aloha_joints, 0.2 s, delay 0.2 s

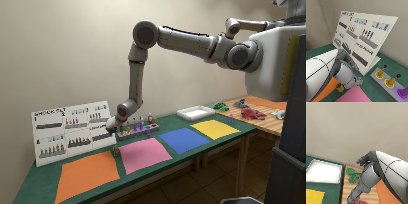R joints 106 41 -65 98 -104 94 -101, 561 31 498, 0 0 -100, 100 0 0, 104, tips 9 -10 133, 25 112 135, 7 113 135, -11 113 131. L joints 4 111 -79 102 151 29 42, 236 817 119, 55 -9 -83, -2 -100 9, 14, tips 15 -30 135, 16 -72 136, 7 -47 80, -11 -44 71. Torso joints 794. Base. Camera -537 626 482, 97 -4 -25, -6 -100 -6
[0.062, 1.937, -1.385, 1.777, 2.637, 0.509, 0.741, 0.13, 0.015, -0.030, 0.135, 0.016, -0.072, 0.136, 0.007, -0.047, 0.080, -0.011, -0.044, 0.071, 1.847, 0.709, -1.142, 1.713, -1.812, 1.647, -1.765, 1.00, 0.009, -0.010, 0.133, 0.025, 0.112, 0.135, 0.007, 0.113, 0.135, -0.011, 0.113, 0.131, 0.794, 0.000, 0.000, 0.000]

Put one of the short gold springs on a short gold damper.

[0.028, 1.966, -1.407, 1.754, 2.455, 0.392, 0.668, 0.14, 0.015, -0.030, 0.135, 0.016, -0.072, 0.136, 0.007, -0.047, 0.080, -0.011, -0.044, 0.071, 1.847, 0.709, -1.142, 1.713, -1.812, 1.647, -1.765, 1.00, 0.009, -0.010, 0.133, 0.025, 0.112, 0.135, 0.007, 0.113, 0.135, -0.011, 0.113, 0.131, 0.794, 0.000, 0.000, 0.000]
